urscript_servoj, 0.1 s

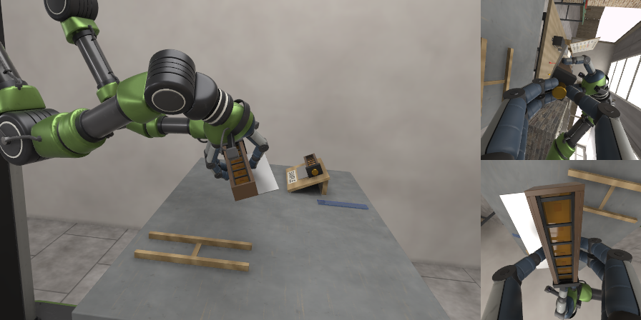R joints 18 30 89 -130 75 -15, 696 -254 210, 16 55 -82, -94 -17 -30, 38, tips 0 -25 144, 12 29 146, -12 29 146. L joints -16 25 71 115 -57 85, 668 -156 235, 26 -93 -27, 12 -25 96, 9, tips 0 14 144, 12 -12 144, -12 -12 145. Torso joints 657. Base. Camera 753 -922 408, -8 96 -27, 99 10 7
servoj([0.3182, 0.5176, 1.5571, -2.2775, 1.3172, -0.2588]) # right
rq_move(179) # right
set_thumb([0.000, -0.025, 0.144]) # right
set_index([0.012, 0.029, 0.146]) # right
set_middle([-0.012, 0.029, 0.146]) # right
servoj([-0.2842, 0.4444, 1.2439, 2.0050, -0.9874, 1.4762]) # left
rq_move(238) # left
set_thumb([0.000, 0.014, 0.144]) # left
set_index([0.012, -0.012, 0.144]) # left
set_middle([-0.012, -0.012, 0.145]) # left
set_torso([0.657])
set_base([0.000, 0.000, 0.0000])

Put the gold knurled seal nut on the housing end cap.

servoj([0.3026, 0.5750, 1.4973, -2.3194, 1.3931, -0.2189]) # right
rq_move(209) # right
set_thumb([0.000, 0.002, 0.133]) # right
set_index([0.012, 0.005, 0.139]) # right
set_middle([-0.012, 0.004, 0.138]) # right
servoj([-0.2530, 0.5689, 1.0652, 1.8913, -1.4109, 1.0015]) # left
rq_move(255) # left
set_thumb([0.000, -0.009, 0.133]) # left
set_index([0.012, 0.008, 0.135]) # left
set_middle([-0.012, 0.008, 0.136]) # left
set_base([0.000, 0.000, 0.0004])
